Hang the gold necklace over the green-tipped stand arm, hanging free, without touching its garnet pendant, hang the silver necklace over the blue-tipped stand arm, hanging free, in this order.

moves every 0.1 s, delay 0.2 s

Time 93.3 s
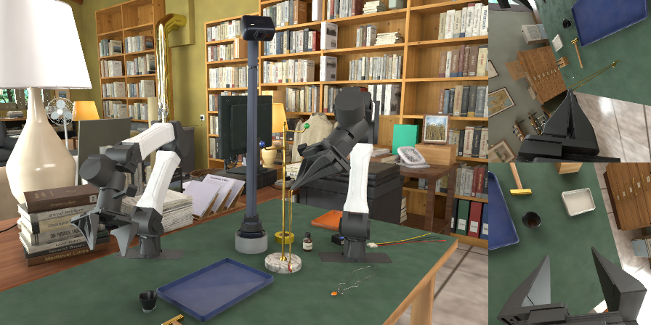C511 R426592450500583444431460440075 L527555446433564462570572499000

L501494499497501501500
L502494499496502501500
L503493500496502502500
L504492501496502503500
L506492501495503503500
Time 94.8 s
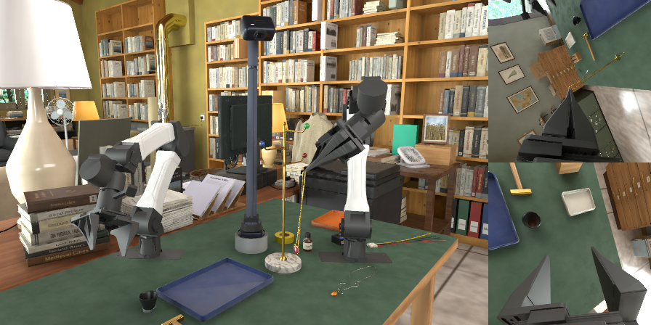C511 R426592450500583444431460440075 L535544450424548457561576476000

L506473515495501507500
L506474516496500508500
L505473515498499509500
L504473516499499509500
L503473517500498509500
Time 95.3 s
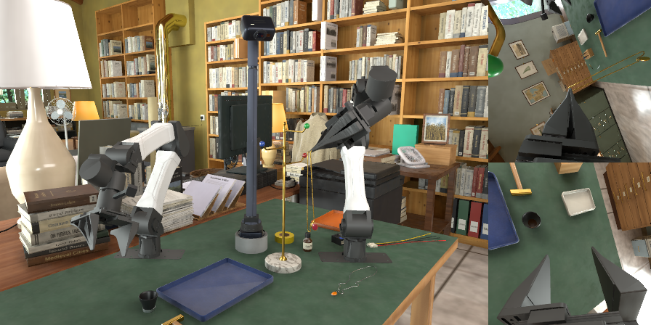C511 R426592450500583444431460440075 L538533456420537453553580472000

L502474517501497509500
L501475517503496509500
L501476517505496509500
L499479517506495509500
L498481517507494509500
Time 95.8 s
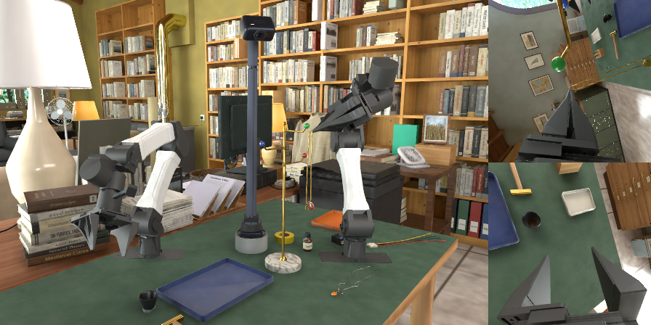C511 R426592450500583444431460440075 L539523462418528450544587477000

L497482516508494509500
L497484514509494508500
L496486513510494507500
L495488513510494507500
L495490511510494507500
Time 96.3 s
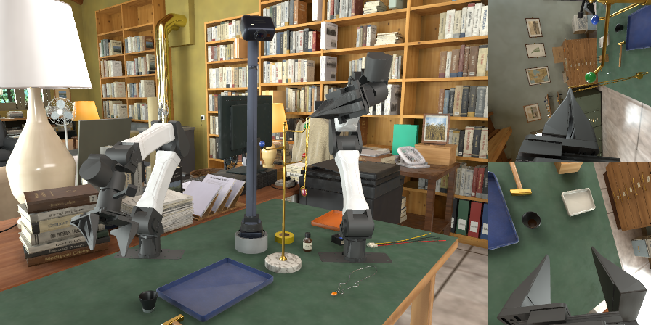C511 R426592450500583444431460440075 L538517468420525446534594494000

L496491509509495506500
L497492506508495505500
L498493506507495505500
L499495506506496504500
L499495506506496504500
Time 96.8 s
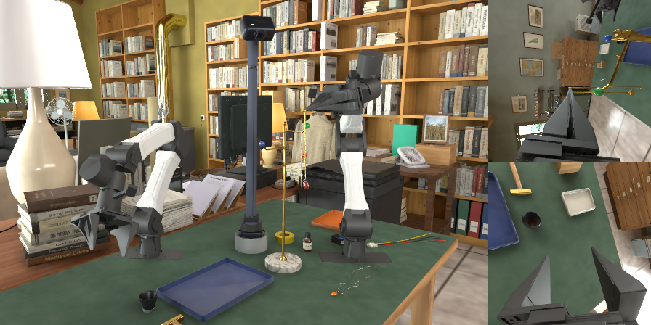C511 R426592450500583444431460440075 L536514471422526444525596510000

L500496505505496503500
L500496505504497503500
L501496504503498503500
L501497504503498502500
L501499504
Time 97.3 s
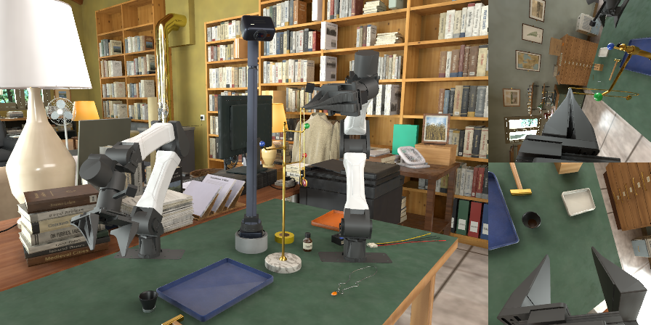C511 R426592450500583444431460440075 L536513473423527442519596519000

L501500503501499501500
L500499503501500501500
hold
hold
hold
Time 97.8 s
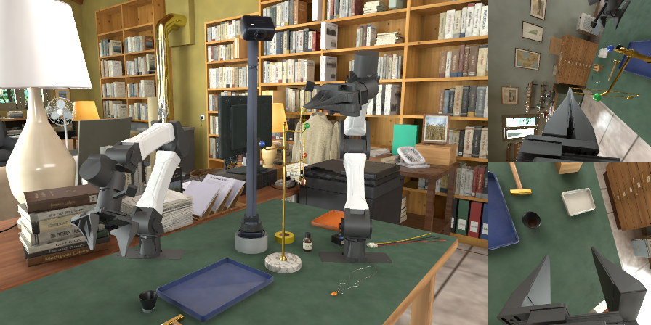C511 R426592450500583444431460440075 L536513473423527442519596520000

hold
hold
hold
hold
hold
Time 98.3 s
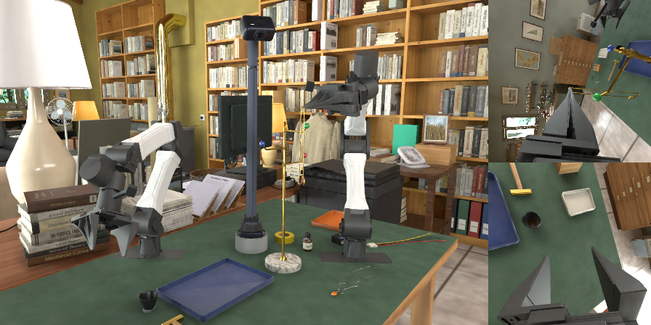C511 R426592450500583444431460440075 L536513473423527442519596520000

hold
hold
hold
hold
hold
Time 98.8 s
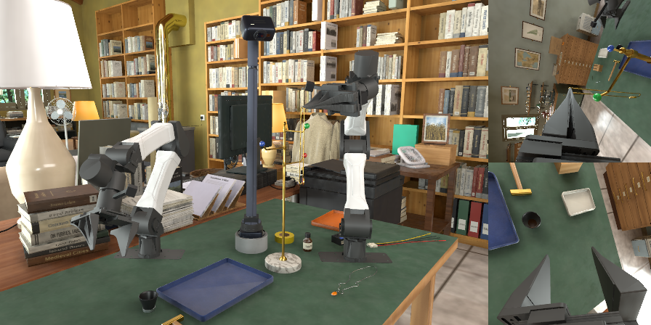C511 R426592450500583444431460440075 L536513473423527442519596520000

hold
hold
hold
hold
hold
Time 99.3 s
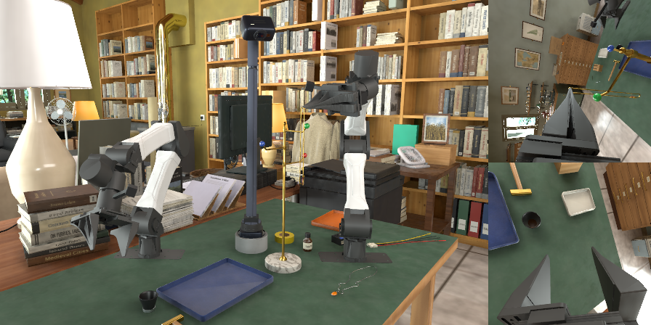C511 R426592450500583444431460440075 L536513473423527442519596520000

hold
hold
hold
hold
L500503502501500500500
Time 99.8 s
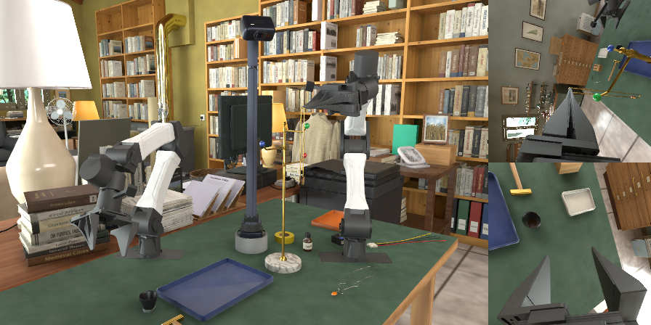C511 R426592450500583444431460440075 L536513473423527442519596520000

L501507502501501499500
L502511501501502499500
L503513500501503498500
L503513499
L503512500501503499500
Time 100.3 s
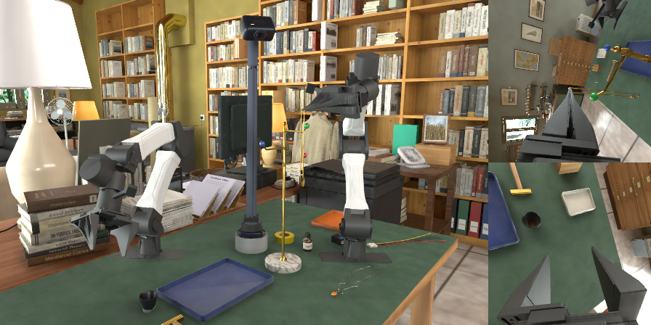C511 R426592450500583444431460440075 L536515473423528443520596520000

L502511501501503499500
L502508501
hold
hold
hold
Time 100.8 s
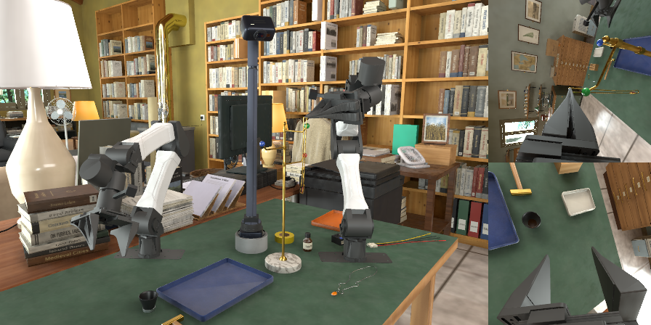C511 R426592450500583444431460440075 L538518473422529444522596519000

hold
hold
hold
hold
hold
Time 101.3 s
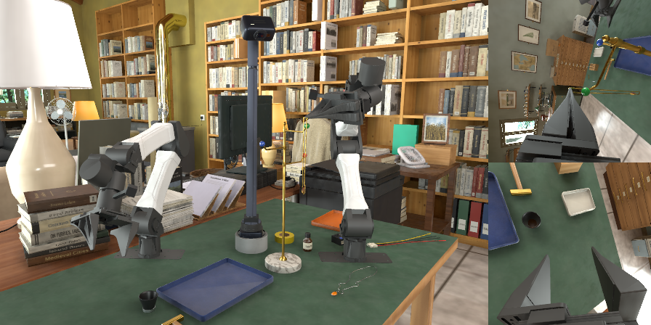C511 R426592450500583444431460440075 L538518473422529444522596520000

hold
hold
hold
hold
hold
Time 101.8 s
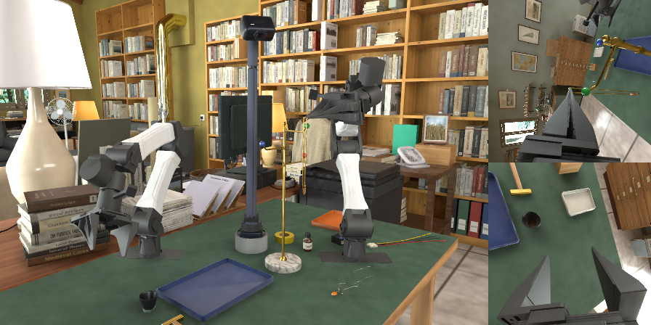C511 R426592450500583444431460440075 L538518473422529444522596520000

L501500505500501500500
L503497508499501500500
L504497511
L504496513
L504496515
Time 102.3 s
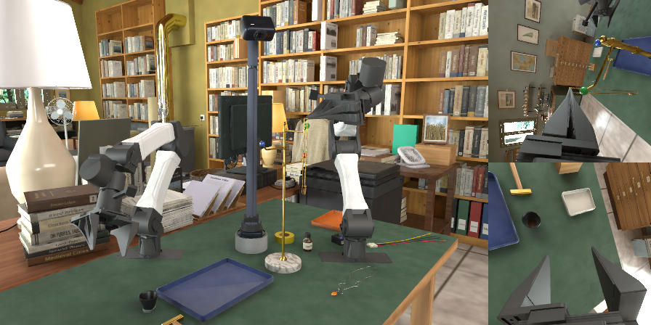C511 R426592450500583444431460440075 L539518474422530444522595520000

L503496516498501500500
L500496516498501499500
L496496515499502498500
L492496514500503497500
L488498513501503496500
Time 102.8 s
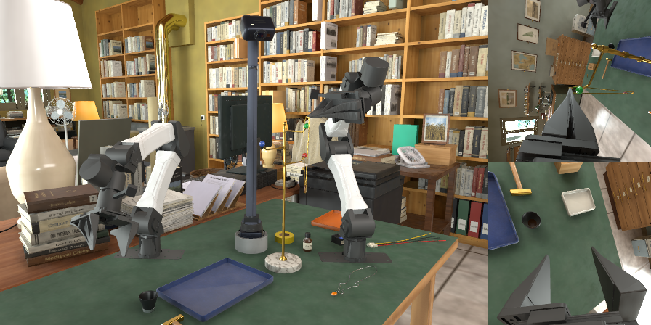C511 R426592450500583444431460440075 L539518479423530444523595519000

L488503509502502495500
L490508504502501496500
L494508500502500498500
L495505498501499499500
L497501497
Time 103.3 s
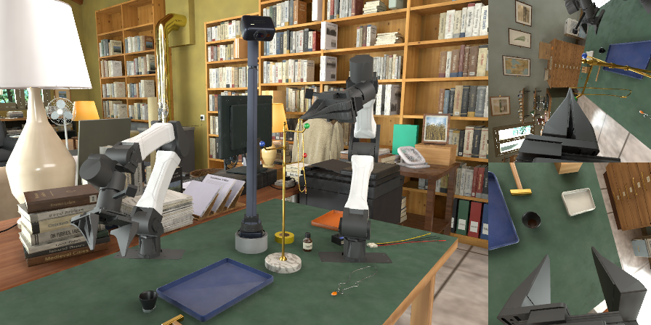C511 R426592450500583444431460440075 L535521484422539451532592522000

hold
hold
hold
hold
hold
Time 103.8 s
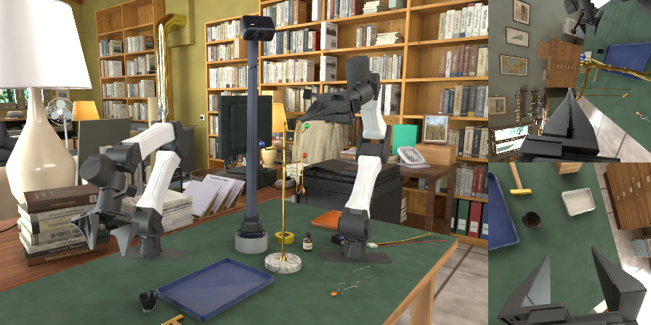C511 R426592450500583444431460440075 L534521484422539451532592522000

hold
hold
hold
hold
hold
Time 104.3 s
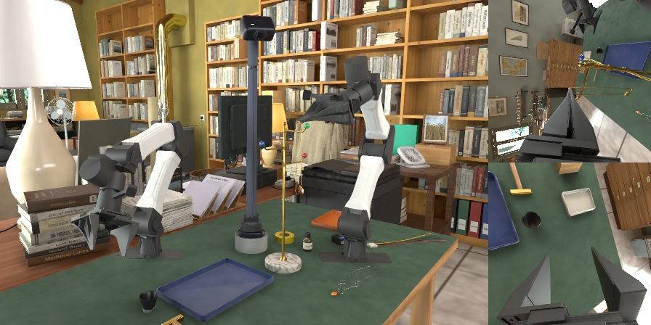C511 R426592450500583444431460440075 L534521484422539451532592522000

hold
hold
hold
hold
hold
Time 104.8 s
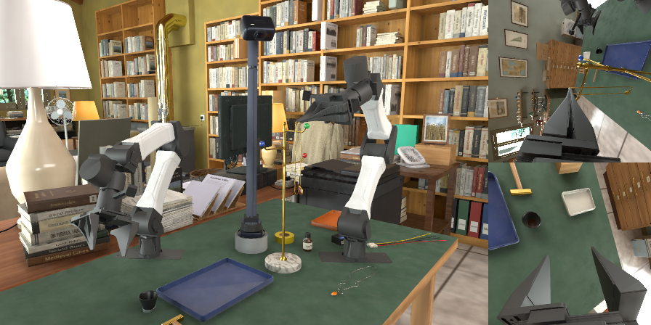C511 R426592450500583444431460440075 L534522484423540450533592522000

hold
hold
hold
hold
hold
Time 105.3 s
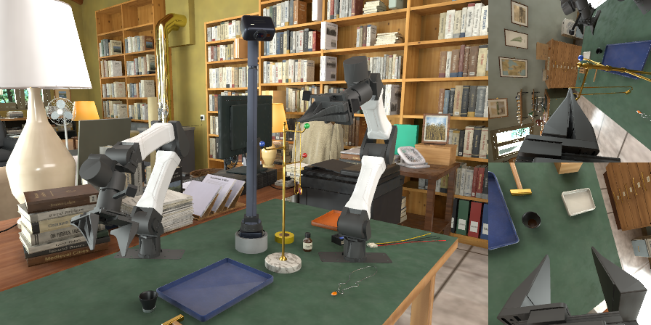C511 R426592450500583444431460440075 L534522484423540450533592522000

hold
hold
hold
hold
hold
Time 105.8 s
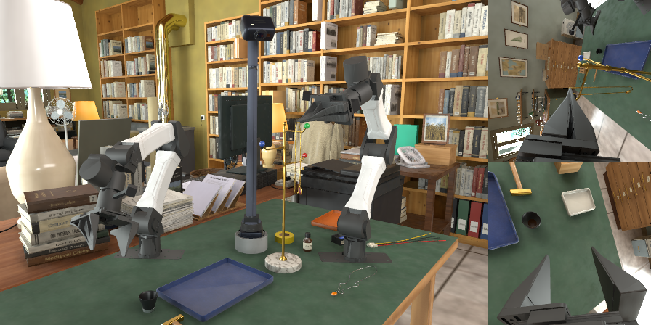C511 R426592450500583444431460440075 L534522484423540450533592522000

hold
hold
hold
hold
hold
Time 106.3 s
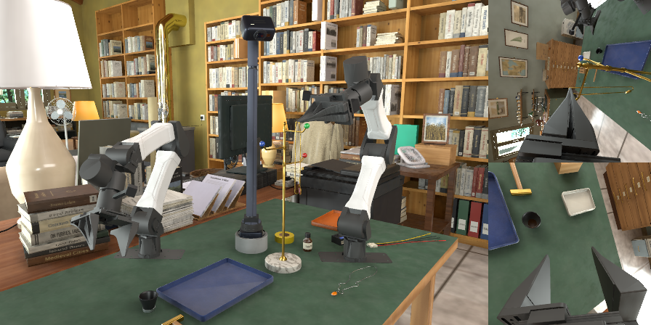C511 R426592450500583444431460440075 L534522484423540450533592522000

hold
hold
hold
hold
hold
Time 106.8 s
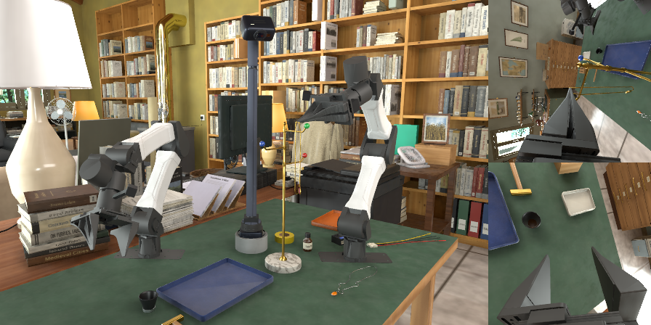C511 R426592450500583444431460440075 L534522484423540450533592522000

hold
hold
hold
hold
hold
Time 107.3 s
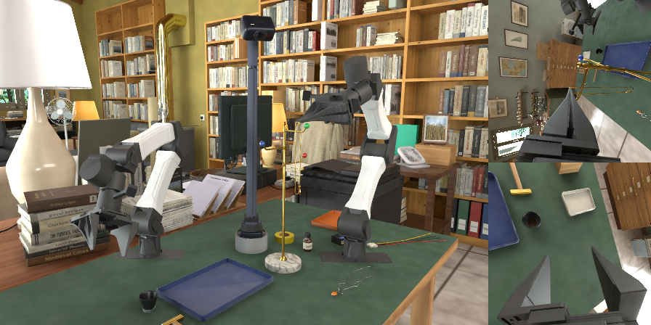C511 R426592450500583444431460440075 L534522484423540450533592522000

hold
hold
hold
hold
hold
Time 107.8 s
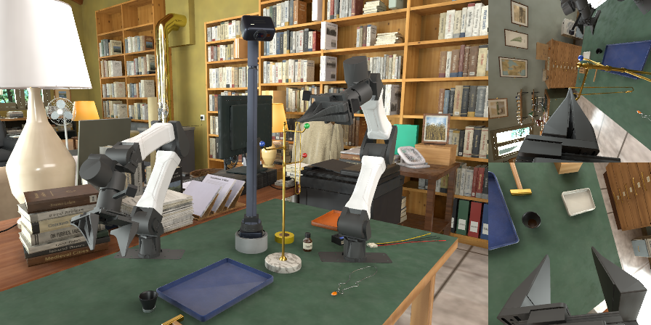C511 R426592450500583444431460440075 L534522484423540450533592522000

hold
hold
hold
hold
hold
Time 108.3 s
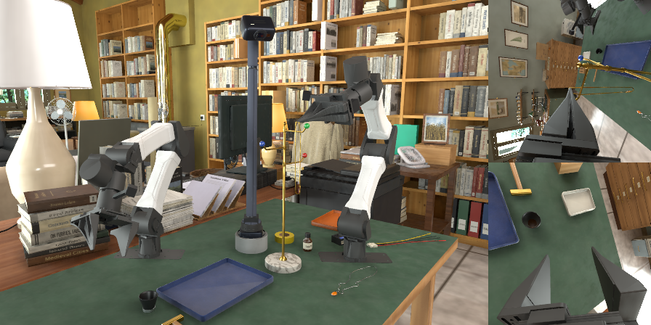C511 R426592450500583444431460440075 L534522484423540450533592522000

hold
hold
hold
hold
hold
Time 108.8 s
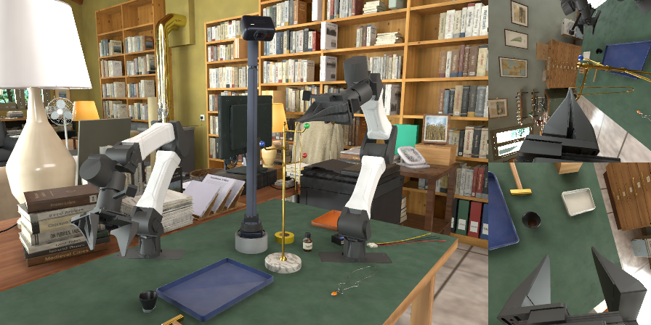C511 R426592450500583444431460440075 L534522484423540450533592522000

hold
hold
hold
L500501498
L500503499500500501500
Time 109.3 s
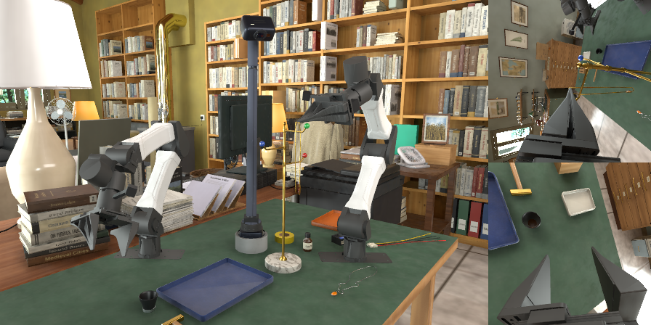C511 R426592450500583444431460440075 L534522484423540450533592522000

L500504499
L499504499
hold
L499501500499500501513
hold
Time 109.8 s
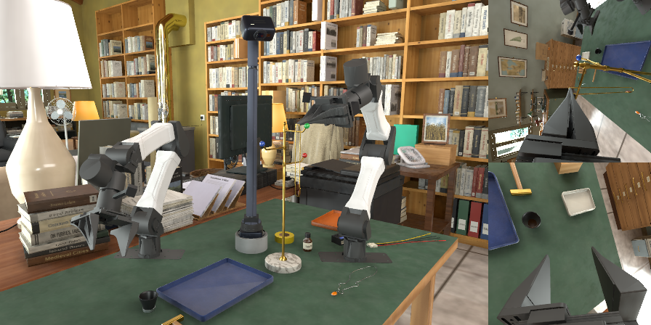C511 R426592450500583444431460440075 L534523484423540450532592523000

L500500500
hold
hold
hold
hold
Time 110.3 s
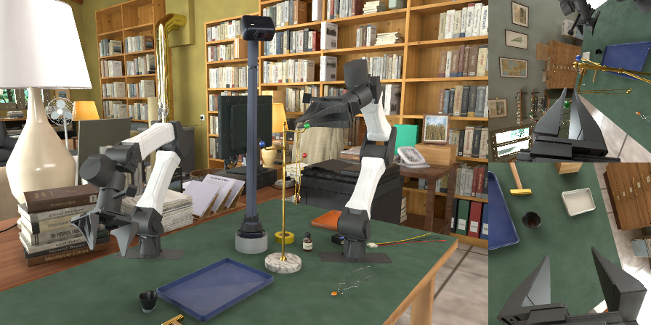C511 R426592450500583444431460440075 L534523484423539450532592523013

hold
L502500500500499498500
L505499502501499495500
L510499505502500490500
L513499509501502487500
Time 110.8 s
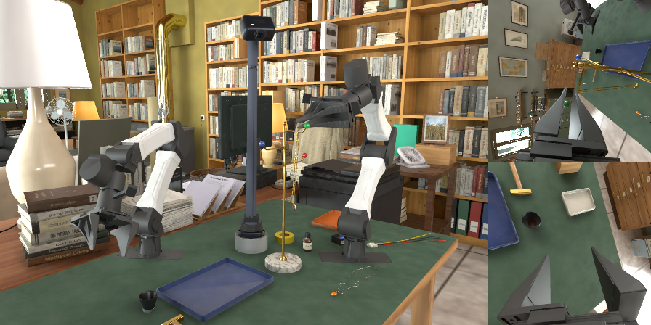C511 R426592450500583444431460440075 L535524484424541450534591524013

L514504511497505486500
L513511513492508486500
L511518512490510486500
L509522510489511486500
L509525507490512485500
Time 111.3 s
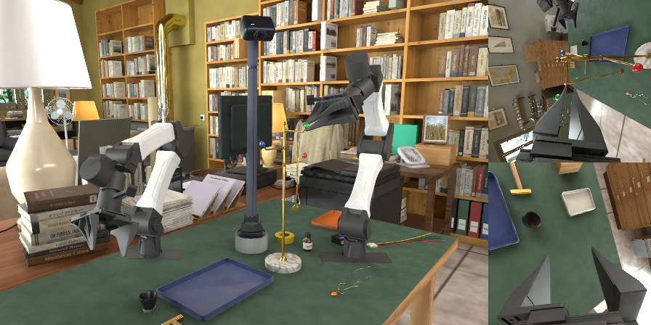C511 R426592450500583444431460440075 L541527489430554453555583513013

L510525504490511485500
L512525502489511485500
L512525503489512486500
L513525501490512485500
L512525500491512485500
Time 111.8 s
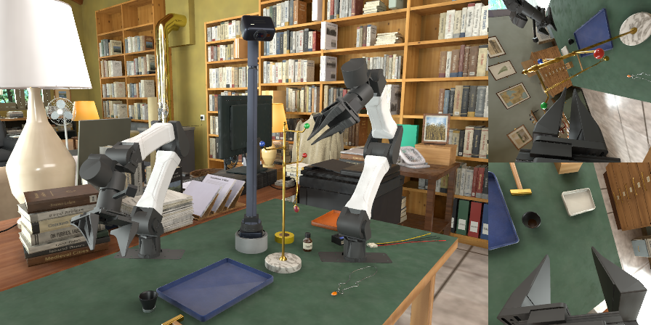C511 R426592450500583444431460440075 L545537490434560455572568486013

L512524501491512485500
L513525500491512485500
L514525498492512484500
L514526495492512484503
L514525492492511484500
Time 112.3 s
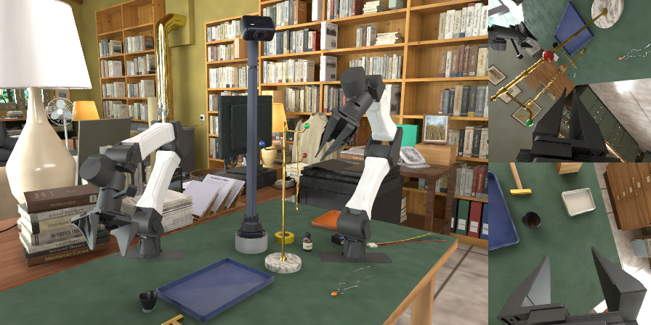C511 R426592450500583444431460440075 L550548489441568456580546462013

L515525490491511484500
L516525489492511483500
L516526488493511483500
L516527488494511483500
L518529487494510482500
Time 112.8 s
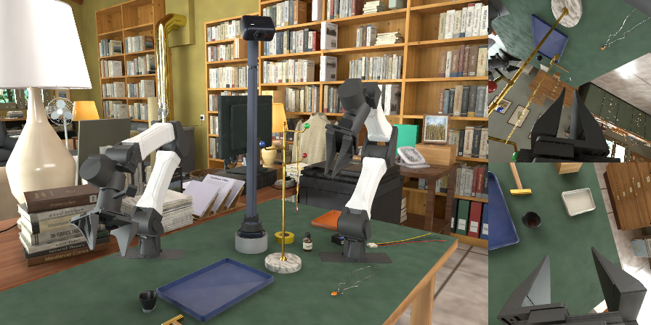C511 R426592450500583444431460440075 L557559484452576456580518443016

L520530486496510481500
L522531485498509480500
L523531485499509479500
L523532486500509479500
L526533486501507479500
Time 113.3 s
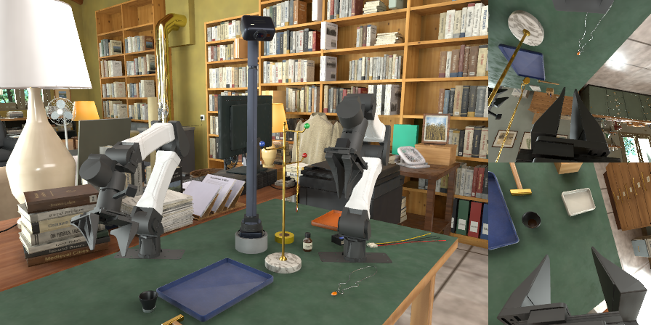C511 R426592450500583444431460440075 L566572478469585458572492431016

L528533487502506480500
L529532489503505481500
L528530492504504482500
L522523495504503486500
L515516497503502490500
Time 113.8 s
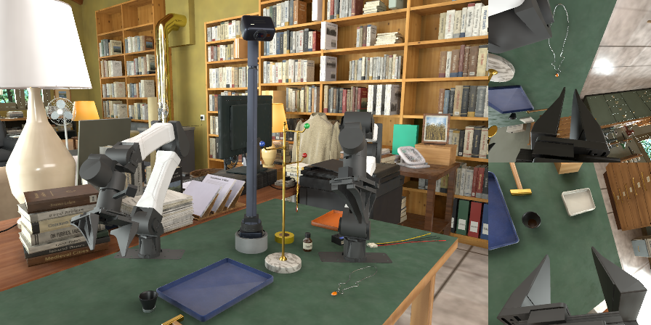C511 R426592450500583444431460440075 L578586473494592462560473424016

L508510498
hold
L503503499
hold
hold
